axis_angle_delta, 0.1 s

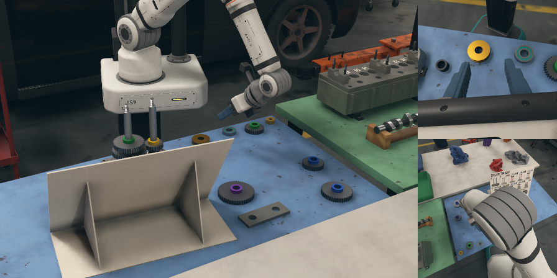R 363 236 130, -61 -42 -67, -56 83 -1, 48. Base. Camera 1887 -136 902, -86 18 -48, 19 98 2

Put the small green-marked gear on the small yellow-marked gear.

position: -3.5 5.0 -0.8; rotation: 0.54 0.32 -0.78 0.5
base: 0.0 0.0 0.0
